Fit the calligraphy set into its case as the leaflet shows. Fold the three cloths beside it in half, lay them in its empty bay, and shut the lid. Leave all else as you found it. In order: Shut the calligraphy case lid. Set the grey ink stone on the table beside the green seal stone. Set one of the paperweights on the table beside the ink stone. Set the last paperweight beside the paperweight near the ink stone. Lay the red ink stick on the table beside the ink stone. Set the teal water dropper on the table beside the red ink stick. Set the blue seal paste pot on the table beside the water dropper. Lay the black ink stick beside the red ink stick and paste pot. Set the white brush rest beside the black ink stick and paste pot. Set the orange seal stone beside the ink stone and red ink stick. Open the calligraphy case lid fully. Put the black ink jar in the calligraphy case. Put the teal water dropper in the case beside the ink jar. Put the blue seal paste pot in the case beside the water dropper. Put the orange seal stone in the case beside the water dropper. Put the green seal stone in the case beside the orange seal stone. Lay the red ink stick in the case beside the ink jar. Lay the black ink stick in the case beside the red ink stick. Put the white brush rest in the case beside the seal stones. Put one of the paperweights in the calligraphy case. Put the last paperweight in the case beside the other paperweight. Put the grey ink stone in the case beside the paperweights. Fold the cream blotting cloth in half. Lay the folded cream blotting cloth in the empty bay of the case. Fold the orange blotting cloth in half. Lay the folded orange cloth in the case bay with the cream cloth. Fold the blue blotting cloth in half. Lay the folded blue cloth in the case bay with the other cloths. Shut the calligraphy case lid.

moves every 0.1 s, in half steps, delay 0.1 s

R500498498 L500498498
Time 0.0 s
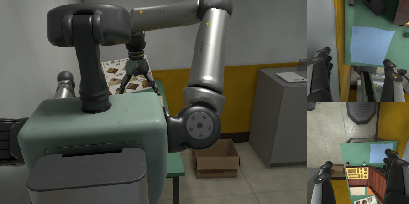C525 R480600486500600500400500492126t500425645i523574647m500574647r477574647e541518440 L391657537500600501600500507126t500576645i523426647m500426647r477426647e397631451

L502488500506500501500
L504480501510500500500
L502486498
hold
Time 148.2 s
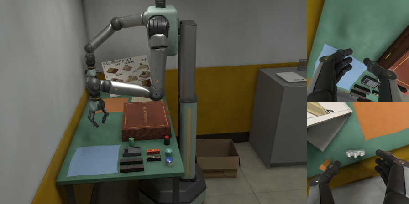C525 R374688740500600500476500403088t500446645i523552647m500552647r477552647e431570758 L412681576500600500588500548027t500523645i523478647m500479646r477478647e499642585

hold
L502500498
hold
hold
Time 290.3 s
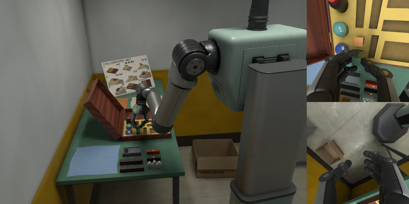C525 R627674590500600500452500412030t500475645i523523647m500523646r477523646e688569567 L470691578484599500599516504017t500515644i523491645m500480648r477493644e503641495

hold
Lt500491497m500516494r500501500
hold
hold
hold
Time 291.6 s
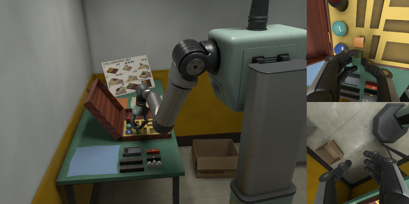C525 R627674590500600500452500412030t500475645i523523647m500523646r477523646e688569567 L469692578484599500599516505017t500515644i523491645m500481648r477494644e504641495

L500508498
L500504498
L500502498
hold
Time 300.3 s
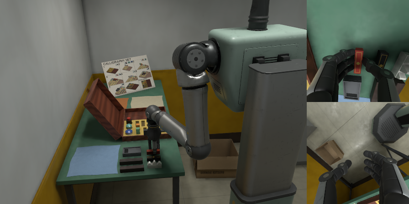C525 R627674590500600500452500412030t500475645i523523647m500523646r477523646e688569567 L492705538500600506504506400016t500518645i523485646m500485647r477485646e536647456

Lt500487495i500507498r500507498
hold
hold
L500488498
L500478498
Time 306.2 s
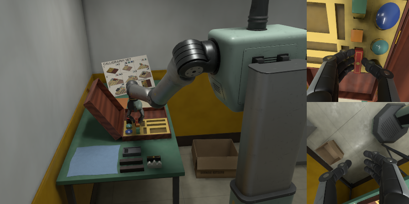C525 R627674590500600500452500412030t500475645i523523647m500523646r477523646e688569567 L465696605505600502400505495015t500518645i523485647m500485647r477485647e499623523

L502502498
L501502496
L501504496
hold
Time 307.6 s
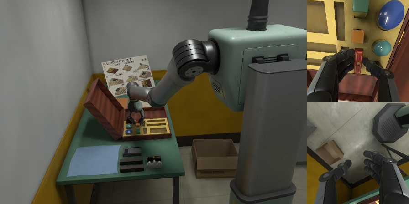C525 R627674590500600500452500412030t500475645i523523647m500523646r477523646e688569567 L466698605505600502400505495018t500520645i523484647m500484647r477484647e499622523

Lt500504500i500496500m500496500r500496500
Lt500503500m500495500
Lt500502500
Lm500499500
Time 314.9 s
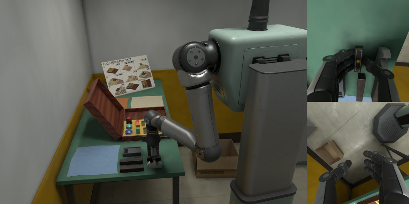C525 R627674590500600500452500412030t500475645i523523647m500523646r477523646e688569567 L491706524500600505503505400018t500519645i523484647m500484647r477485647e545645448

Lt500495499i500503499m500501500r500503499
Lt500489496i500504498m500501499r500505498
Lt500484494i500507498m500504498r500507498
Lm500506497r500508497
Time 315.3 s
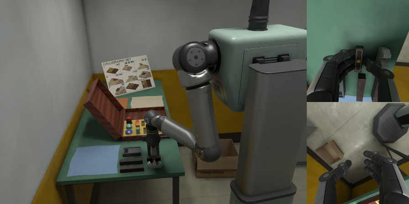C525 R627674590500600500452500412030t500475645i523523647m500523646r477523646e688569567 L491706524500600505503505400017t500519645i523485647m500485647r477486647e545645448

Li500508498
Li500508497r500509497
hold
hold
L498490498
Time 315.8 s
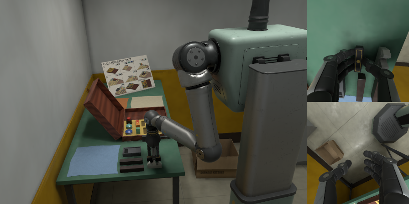C525 R627674590500600500452500412030t500475645i523523647m500523646r477523646e688569567 L491706524500600505503505400015t500518645i523485647m500485646r477486647e545645448

L498478498
L500466498
L500460500
L499450506502496500500
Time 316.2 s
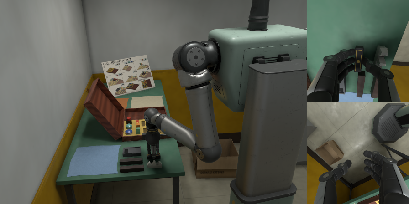C525 R627674590500600500452500412030t500475645i523523647m500523646r477523646e688569567 L491701524500600505503505400015t500518645i523485647m500485646r477486647e544645447

L500446514502492500500
L503464533500482500500
L502484551500470500500
L503496559500464500500
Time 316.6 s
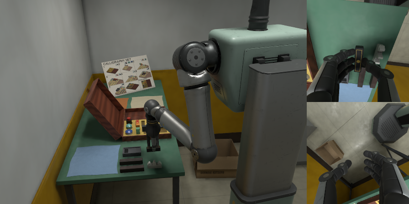C525 R627674590500600500452500412030t500475645i523523647m500523646r477523646e688569567 L491692528499600506511506401015t500518645i523485647m500485646r477486647e539646448

L503496559500464500500
L502496561500464500500
L504496561500464500500
L505494559500464500500
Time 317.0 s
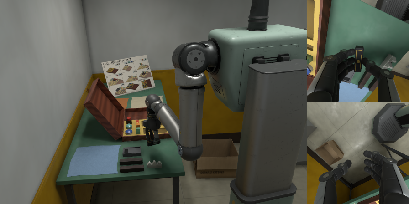C525 R627674590500600500452500412030t500475645i523523647m500523646r477523646e688569567 L492691543497600504540505409015t500518645i523485647m500485646r477486647e525648459

L505494559500464498500
L503494559502464498500
L503494559502464500500
L502496561500464500500
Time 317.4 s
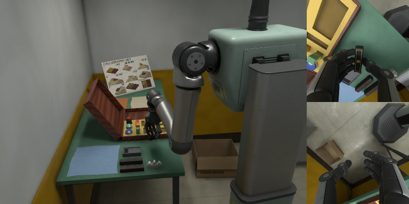C525 R627674590500600500452500412030t500475645i523523647m500523646r477523646e688569567 L492690555497600504561505421015t500518645i523485647m500485646r477486647e520648468

L501496559500466500500
L494496562502464500500
L488498563502464500500
L482498562500466500500
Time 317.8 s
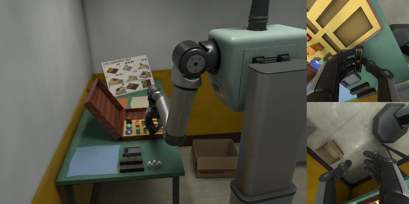C525 R627674590500600500452500412030t500475645i523523647m500523646r477523646e688569567 L492690569496600503580505441015t500518645i523485647m500485646r477486647e515647481

L480498562500464500500
L480498562502464500500
L480498564502464500500
L480498562500466500500
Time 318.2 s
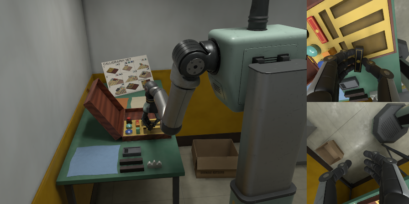C525 R627674590500600500452500412030t500475645i523523647m500523646r477523646e688569567 L488690583495600501593505465015t500518645i523485647m500485646r477486647e512642497

L480498564500466500500
L475500565502466502500
L472500562502468502500
L465506553502476500500
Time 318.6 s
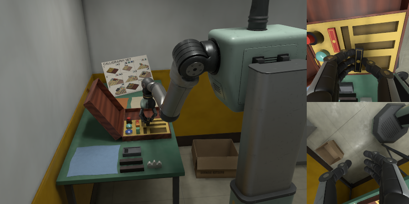C525 R627674590500600500452500412030t500475645i523523647m500523646r477523646e688569567 L483690598495600500599505490015t500518645i523485647m500485646r477486647e512634513

L463512541502486500500
L474516524500494500500
L484516510
L494514501
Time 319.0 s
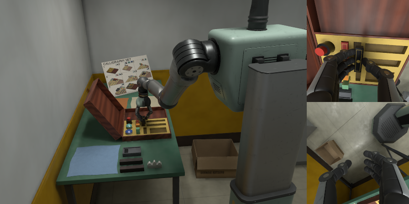C525 R627674590500600500452500412030t500475645i523523647m500523646r477523646e688569567 L476693608496600499600504503015t500518645i523485647m500485646r477486647e511624527

L498510498
L499504496
L499502496
hold
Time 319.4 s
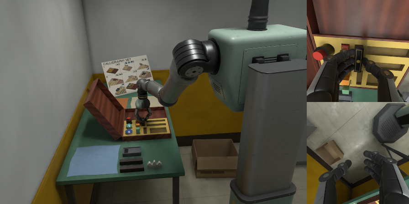C525 R627674590500600500452500412030t500475645i523523647m500523646r477523646e688569567 L475696608496600499600504503015t500518645i523485647m500485646r477486647e511623527

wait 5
L499496496
hold
hold
L501498496
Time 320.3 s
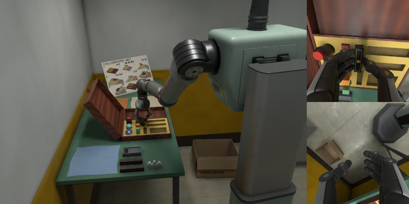C525 R627674590500600500452500412030t500475645i523523647m500523646r477523646e688569567 L475696608495600499600505503015t500518645i523485647m500485646r477486647e511624527

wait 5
L498498498502498500500
L496500497
L498502498
L500504498
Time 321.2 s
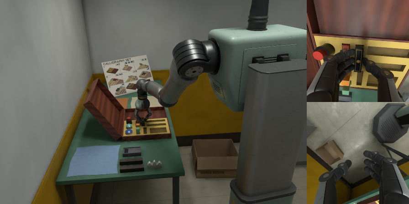C525 R627674590500600500452500412030t500475645i523523647m500523646r477523646e688569567 L475696608495600500600505504015t500518645i523485647m500485646r477486647e512624526

L501504496
L501504496
L498502498
L498502498
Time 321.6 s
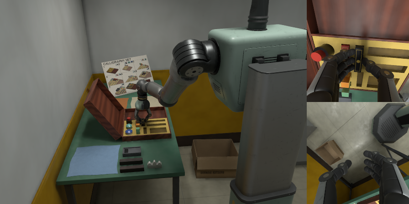C525 R627674590500600500452500412030t500475645i523523647m500523646r477523646e688569567 L475698608495600500600505504015t500518645i523485647m500485646r477486647e512623527

hold
L501498496
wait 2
Lt500490496i500505498m500504498r500506498
Lt500496499i500502500m500502500r500502500
Lt500501500i500499500m500499500r500499500
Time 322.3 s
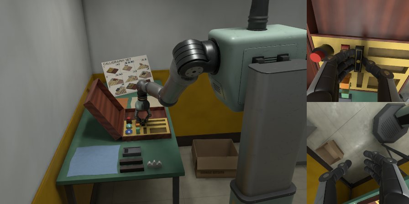C525 R627674590500600500452500412030t500475645i523523647m500523646r477523646e688569567 L475698608495600500600505504016t500518645i523485647m500485646r477486647e512623527

hold
Lt500501500m500499500
Li500499500m500499500r500499500
Lt500502500i500498500m500498500r500498500
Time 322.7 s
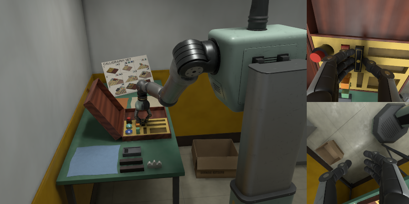C525 R627674590500600500452500412030t500475645i523523647m500523646r477523646e688569567 L475698608495600500600505504019t500520645i523484647m500484646r477484647e512623527

hold
Li500497500r500497500
Lt500499500m500499500
hold
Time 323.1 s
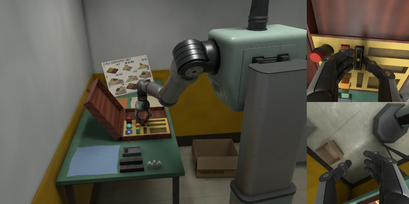C525 R627674590500600500452500412030t500475645i523523647m500523646r477523646e688569567 L475698608495600500600505504022t500522645i523481647m500482647r477482647e512623527

hold
hold
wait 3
Li500501499m500499500r500500499e503482517
hold
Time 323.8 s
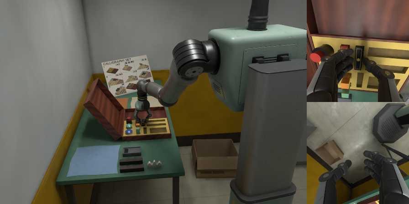C525 R627674590500600500452500412030t500475645i523523647m500523646r477523646e688569567 L475698608495600500600505504021t500520645i523480647m500482647r477481647e512623527

L501494496e503484517
L501486496e500492510
L503474496e496500501
L503468492e493506493
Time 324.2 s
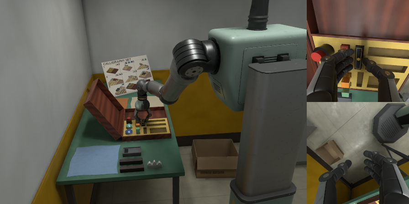C525 R627674590500600500452500412030t500475645i523523647m500523646r477523646e688569567 L475697608495600500600505504022t500520645i523481646m500481647r477481646e513622529

L509468479500506500500e495520479
L525474459500516500500
L540482442498524500500
L549488425498532500500
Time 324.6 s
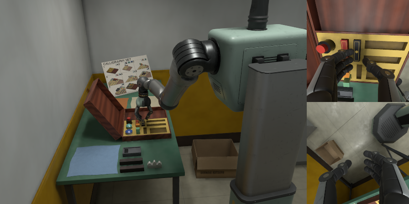C525 R627674590500600500452500412030t500475645i523523647m500523646r477523646e688569567 L479690602495600501600505496022t500520645i523481646m500481647r477481646e512631518

L546492418500536500500
L531496422500536498500
L515498430498536498500
L507500432498536500500
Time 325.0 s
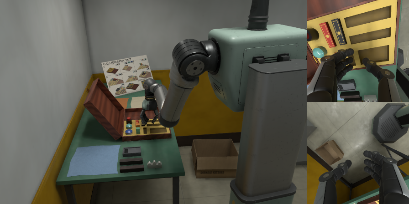C525 R627674590500600500452500412030t500475645i523523647m500523646r477523646e688569567 L487689588495600502596505473022t500520645i523481646m500481647r477481646e511640502

L505500432500536500500
L507500434500536498500
L507500432498536498500
L507500430498536500500
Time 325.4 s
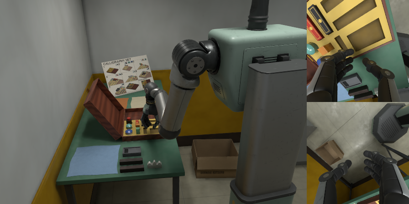C525 R627674590500600500452500412030t500475645i523523647m500523646r477523646e688569567 L489689573496600503585505448022t500520645i523481646m500481647r477481646e511645487

L505500434500534500500
L505500434500536500500
L507500434500536500500
L507500432500536500500
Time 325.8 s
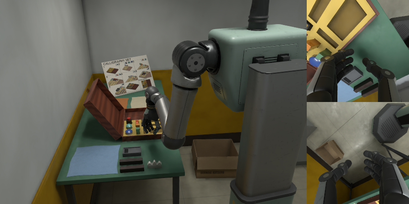C525 R627674590500600500452500412030t500475645i523523647m500523646r477523646e688569567 L490689557497600504565505424022t500520645i523481646m500481647r477481646e515648468

L507500434500534500500
L507500434498534500500
L508500428498536500500
L505500422500536500500
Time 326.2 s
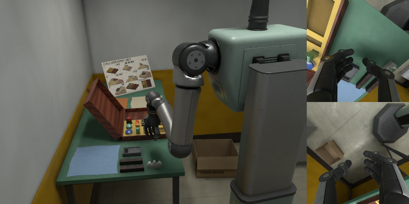C525 R627674590500600500452500412030t500475645i523523647m500523646r477523646e688569567 L492689544497600505546505411022t500520645i523481646m500481647r477481646e520648458

L502502415500536500500
L499506407500536500500
L497508404500534500500
L498508415500530500500e562480453
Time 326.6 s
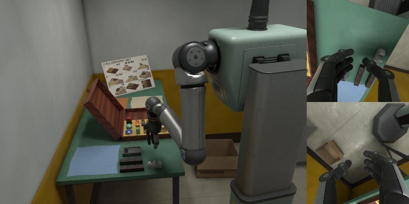C525 R627674590500600500452500412030t500475645i523523647m500523646r477523646e688569567 L492690526499600505519505402022t500520645i523481646m500481647r477481646e532645443

L497508433498522500500e542482468
L497510455498514500500e527488482
L498510473500508500500
L499510484
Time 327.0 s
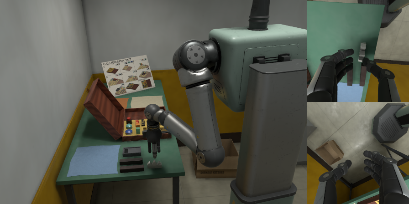C525 R627674590500600500452500412030t500475645i523523647m500523646r477523646e688569567 L492692511500600505501505400022t500520645i523481646m500481647r477481646e546641436

L500508490
L499506494
L499504496
hold
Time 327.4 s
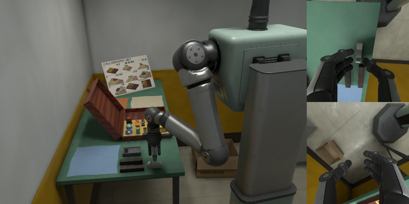C525 R627674590500600500452500412030t500475645i523523647m500523646r477523646e688569567 L492694509500600505501505400022t500520645i523481646m500481647r477481646e548640436

hold
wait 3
L500500500
hold
hold
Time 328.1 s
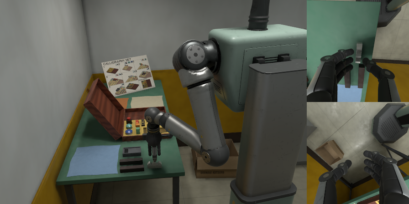C525 R627674590500600500452500412030t500475645i523523647m500523646r477523646e688569567 L492694509500600505501505400022t500520645i523481646m500481647r477481646e548640436

hold
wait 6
Le477502490
Le462502486
Le462502486
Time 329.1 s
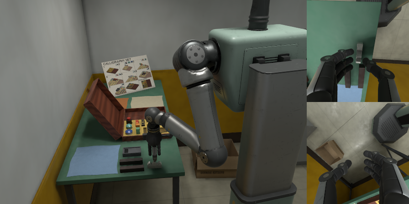C525 R627674590500600500452500412030t500475645i523523647m500523646r477523646e688569567 L492694509500600505501505400022t500520645i523481646m500481647r477481646e544640435

Le463502490
L499506496t500503499i500497500m500497500r500497500
L501516496
L502526498t500503500m500498500
